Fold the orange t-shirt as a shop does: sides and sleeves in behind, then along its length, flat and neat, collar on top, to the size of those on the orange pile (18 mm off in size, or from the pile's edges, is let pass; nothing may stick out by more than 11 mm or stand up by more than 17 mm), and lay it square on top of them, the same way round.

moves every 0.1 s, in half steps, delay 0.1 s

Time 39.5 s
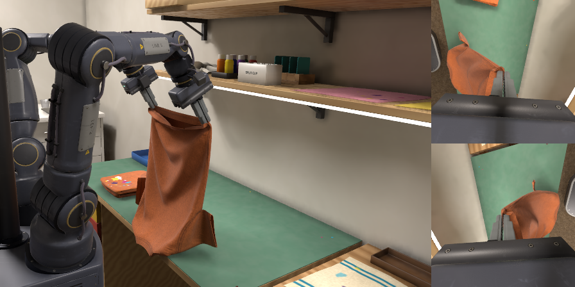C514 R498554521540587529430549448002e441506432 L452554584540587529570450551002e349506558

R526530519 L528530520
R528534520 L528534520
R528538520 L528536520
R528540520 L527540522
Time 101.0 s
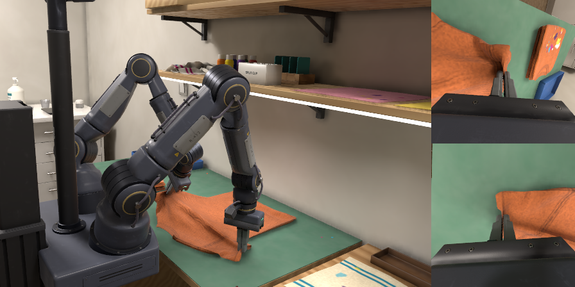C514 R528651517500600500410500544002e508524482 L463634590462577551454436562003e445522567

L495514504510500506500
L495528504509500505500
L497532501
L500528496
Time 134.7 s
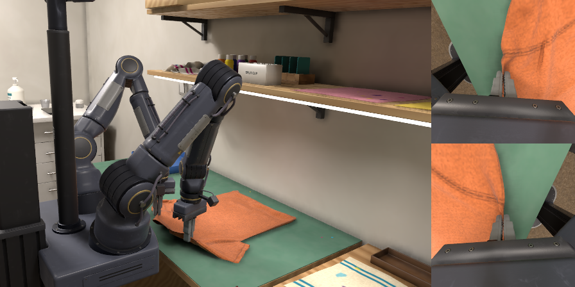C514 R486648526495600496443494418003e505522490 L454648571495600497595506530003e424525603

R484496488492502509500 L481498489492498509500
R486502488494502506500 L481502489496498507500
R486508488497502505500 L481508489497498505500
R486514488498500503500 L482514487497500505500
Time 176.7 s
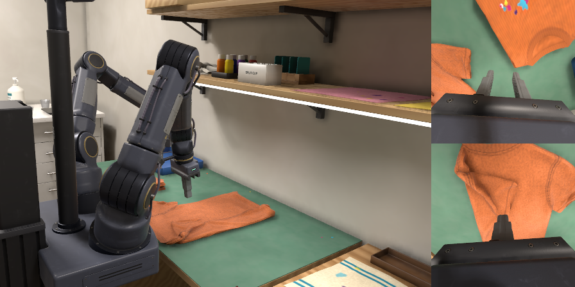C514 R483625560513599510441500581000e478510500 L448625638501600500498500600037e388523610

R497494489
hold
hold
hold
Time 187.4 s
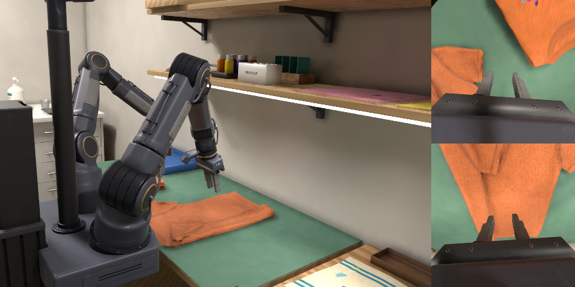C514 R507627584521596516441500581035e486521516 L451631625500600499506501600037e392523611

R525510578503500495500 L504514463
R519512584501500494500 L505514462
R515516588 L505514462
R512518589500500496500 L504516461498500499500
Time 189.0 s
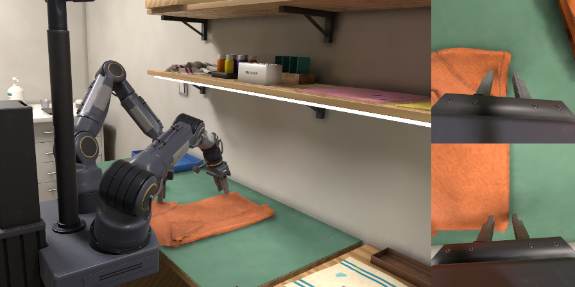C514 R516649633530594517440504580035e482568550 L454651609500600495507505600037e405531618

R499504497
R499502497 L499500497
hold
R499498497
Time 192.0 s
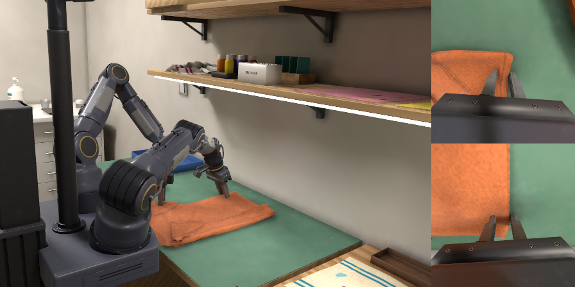C514 R517653633530594517441504580024e482571551 L454654608500600495507505600024e407533619

R499502497 L500502500
R501504498
R501504498
R501504498
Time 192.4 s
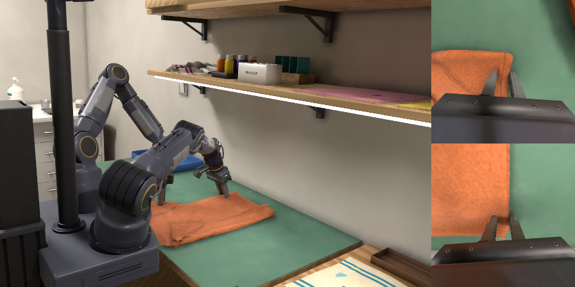C514 R517653633530594517441504580024e482571551 L454654608500600495507505600025e407533619

L500504500
hold
R501506498502500501490 L500502500503500499490
R501504498502500501490 L500502500503500499490
R501504498500500500490 L500504500502500501490
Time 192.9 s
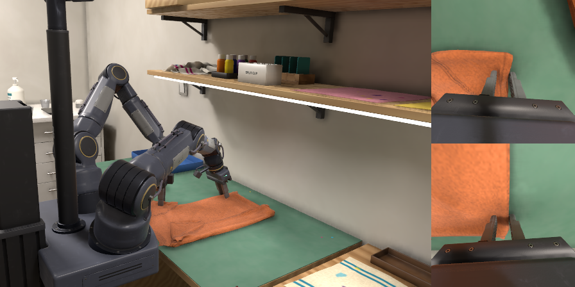C514 R517653633530594517441504580022e482572551 L454654608500600495507505600025e407533619

R498504499500500500497
L498502503503500499497
hold
hold
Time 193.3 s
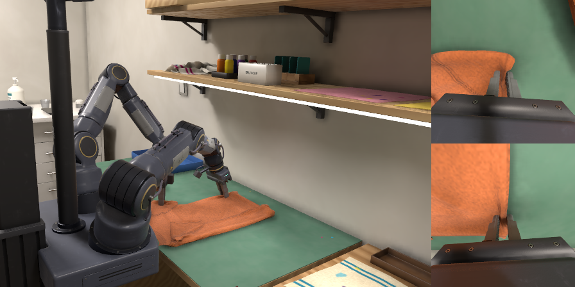C514 R517653633530594517441505580013e482572551 L454654608500600495507505600013e407533619

hold
R497506501502500501494 L499504502500500500494
R497506501502500501494 L499504502500500500494
R498504499
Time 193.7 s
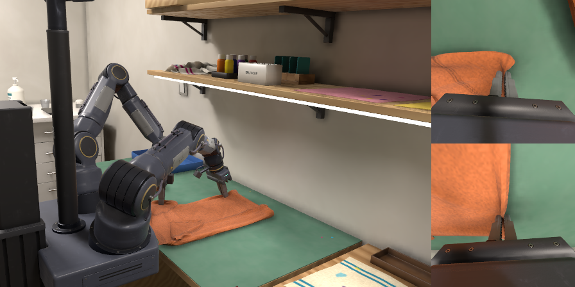C514 R517653633530594517441504581005e482572551 L454654608500600494507506600005e407533619

L499502502
R498506499
hold
hold
R498504499 L499504502
hold
hold
L499502502
R498506499
hold
R498504499 L499504502
hold
hold
R498506499 L499502502
hold
hold
R498504499 L499504502
hold
hold
L499502502
R498506499
hold
L499504502
R498504499
hold
hold
R498506499 L499502502
hold
hold
R498504499 L499504502
hold
hold
L499502502
R498506499
hold
L499504502
R498504499
hold
hold
R498506499 L499502502
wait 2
R498504499 L499504502
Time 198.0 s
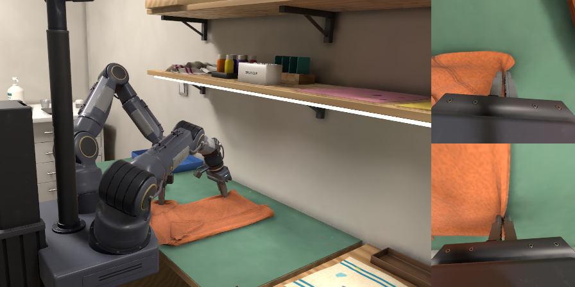C514 R517653633530594517441504581005e482572551 L454654608500600495507505600005e407533619

hold
hold
R498506499 L499502502
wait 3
R498504499 L499500502
R498500499502500501500 L499498502504498500500
R497496498 L500492500504496500495
R497490496503500502500 L501484498504496500500
R498484495503500502495 L500476496504496500500
R501480494505500503500 L501472494505496498500
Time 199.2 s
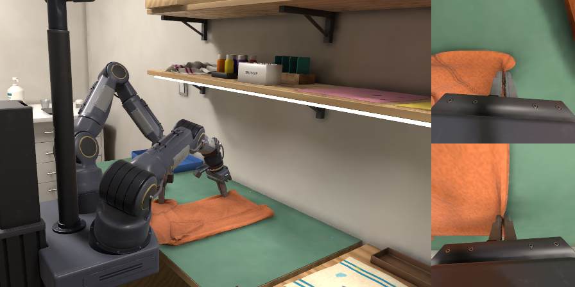C514 R517652633529594518441503580004e483569550 L454652608500600497504503600003e406530616

R501478494504500505500 L503472495505494498500
R502476492506500506500 L504470493506492501500
R505476491509500508500 L506466490507488499500
R507476488511500509500 L509464484506486497500
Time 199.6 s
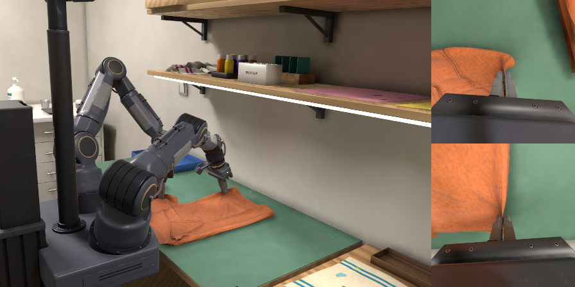C514 R517648632526594522441498580002e486562547 L455646607500600501499499600003e405525612

R508478486513500510500 L509466480505484496500
R509480484513500510500 L511468476504484497500
R510482483515500511500 L515468474505482498500
R511484481515500511500 L518470471506480497500
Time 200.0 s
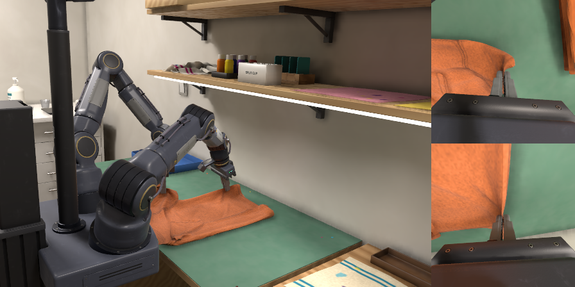C514 R519644630521593529441488580002e490557543 L457639604502600505489496599003e404521608

R515486477516500512500 L519472467506478497500
R516488475518500513500 L520474465506476497500
R518490471518500513500 L524474461506474497500
R520494468517498514500 L525478459506474497500
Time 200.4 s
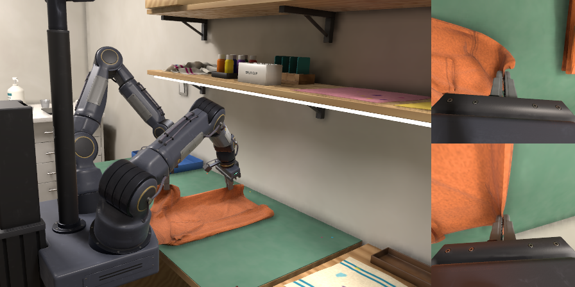C514 R522641626513591540443474578002e498550535 L461633598503599510473491596003e406518602

R522498469517498514500 L525486459507476495500
R522500469517500514500 L525492459509476496500
R520506468518500513500 L524496461508478498500e540504486
R521510466518500513500 L524498461508478498500
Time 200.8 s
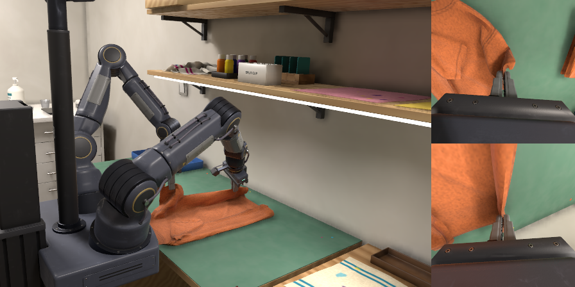C514 R527641619503585553446457572002e512550521 L467630588503599517454486588003e415516596

R522512469516500512500 L523498463507480499500
R521512471516500512500 L523498463509480500500
R518514471515500511500 L521502466509480500500
R518516471513500510500 L520506468509482500500
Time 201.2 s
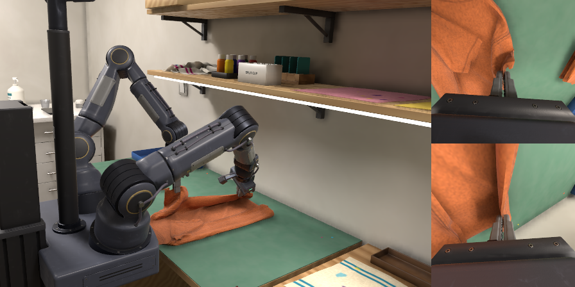C514 R531643613497578562450445567002e520554512 L471630582501598522443482580003e422517593

R516516475511500509500 L518508471506484501500
R515518477509500508500 L517510473506486501500
R513516482508500507500 L512510479506488501500
R509514484508500507500 L508510482504490500500
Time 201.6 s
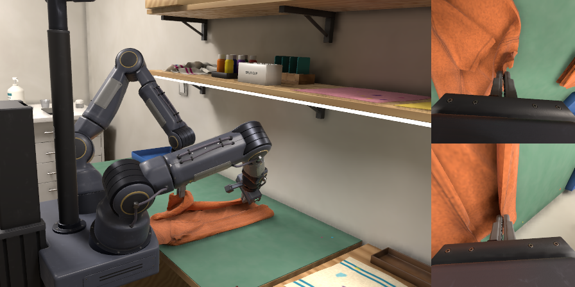C514 R536648607492572569454436562002e529564500 L476632575496596528433477571003e433519586

R504508489 L504506489503492499500
R501506494503500502500 L502504492
L499502497502498501500
hold
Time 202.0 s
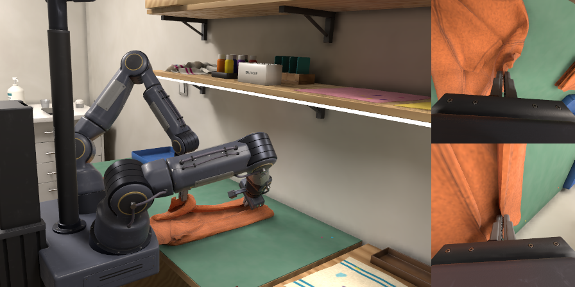C514 R537649605490570571456433560002e531568497 L477633573495595530430476567003e435520585

hold
hold
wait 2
R497498501 L497500501
L496500503
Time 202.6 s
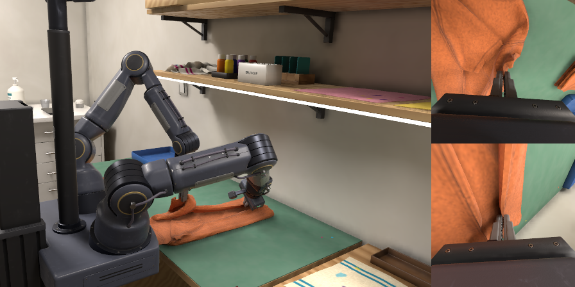C514 R537650605490569571456433559002e531568497 L477634573494595530430475567003e436520585

hold
hold
L498498499
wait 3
R499498497
hold
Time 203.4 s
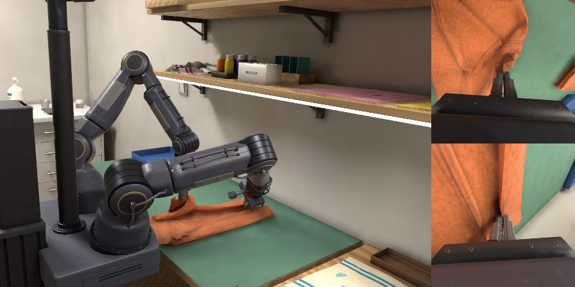C514 R537650605490569571456433560002e531568497 L477634573494595530430475567003e436520585

R500498496498500499500
R500496496498500499510
R499496497498500499506
R499496497500500500513
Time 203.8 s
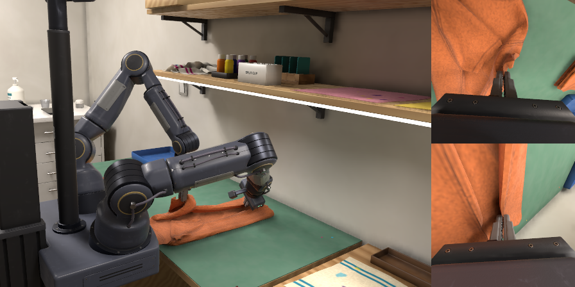C514 R537649605490570571456433560002e530567497 L477634573494595530430475567003e436520585

hold
R501494498500500500520
R499490497
R500488496499500497500
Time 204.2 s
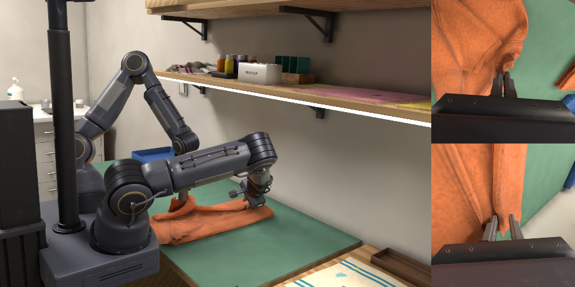C514 R538648605490570571456433560022e531567497 L477634573494595530430475567003e436520585

R504482489497500496500
R510476483496500495505
R512472475495500497500
R513470468493500496500
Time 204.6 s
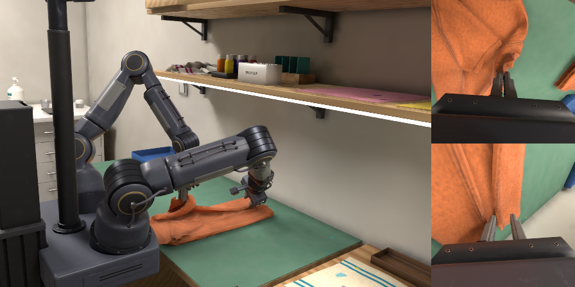C514 R539645602492572569454436562027e530563496 L477634573494595530430475567003e436520585

R515470465492498493500
R514470462489496491500
R515470453485494489500
R513468448484492488500
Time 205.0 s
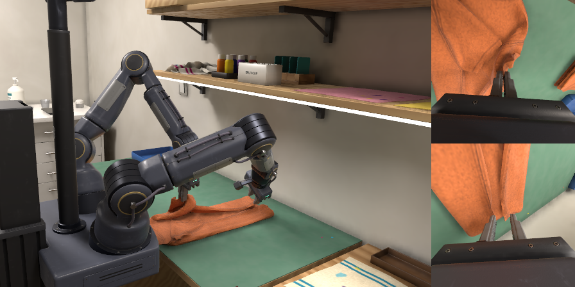C514 R543638593495578562449444565027e527552491 L477634573494595530430475567003e436520585

R513470441484492488500e485458473
R511468435484492488500e483458470
R511470428482492487500e479456468
R510472425482492487500
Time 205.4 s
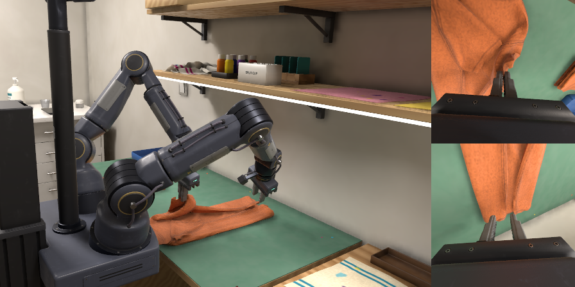C514 R546631579499585552440458568027e523542484 L477634573494595530430475567003e436521585

R510476425484492488500
R508478424482492487500
R508482424481490489500
R505486425483490490500
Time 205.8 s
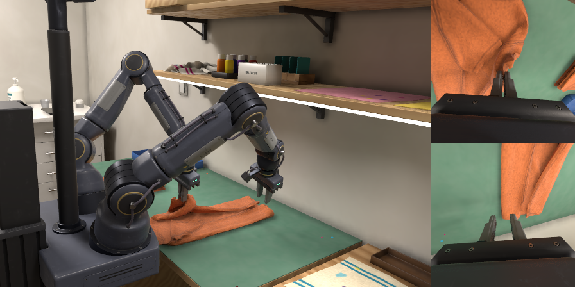C514 R548627562504591540433472569027e517533477 L477634573494595530430475567003e436521585

R505492425485488494500
R503492421484486496500
R501492420483484497500
R499492419481484496500
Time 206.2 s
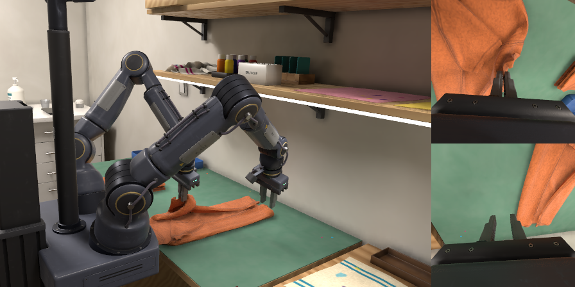C514 R549625548504595532427481565027e514530472 L477634573494595530430475567003e436521585

R499494417481484496500
R498494418484484496500
R496494422486486497500
R495496424485486498500
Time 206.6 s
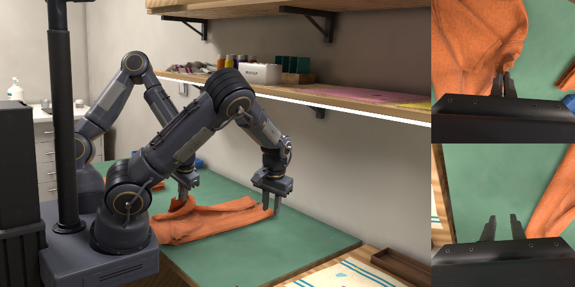C514 R549624530504598520419491558027e510525465 L477634573494595530430475567003e436521585

R495498431486488497500
R494498437488490498500
R494496449489492499500
R495498456492492498500
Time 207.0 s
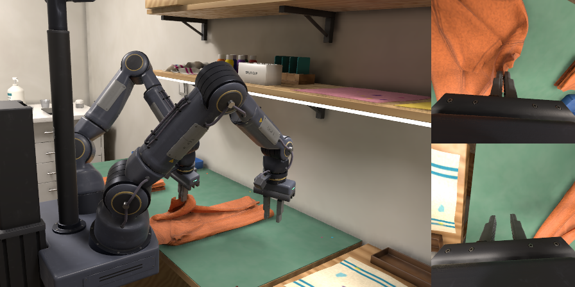C514 R549624516504599511414498551027e505522460 L477634573494595530430475567003e436521585

R496498470494494499500e494498485
R496498482
R496498491
R497498498
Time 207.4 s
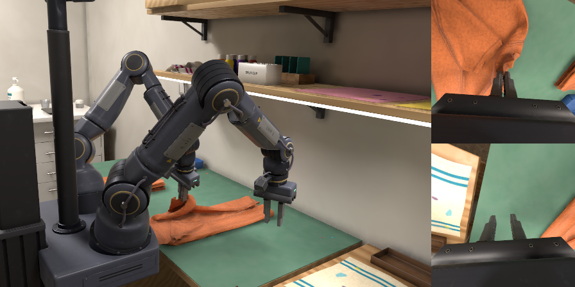C514 R548624510504600508412500548027e503521457 L477634573494595530430475567003e436521585

hold
hold
L499500497502498501500
L501500494503496502500
L506502490504492505500
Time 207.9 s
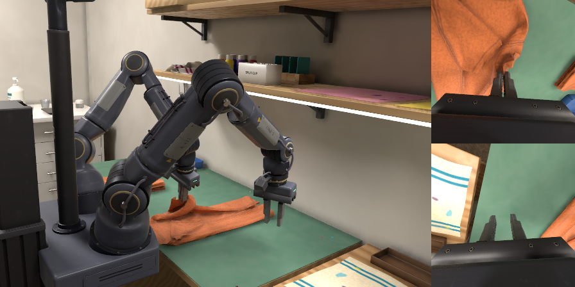C514 R548624510504600508412500548027e503521457 L477634573494595530430474566003e436521584

L509504484507488508500
L509506480510486510500
L510508478511486509500
L509508480511486509500
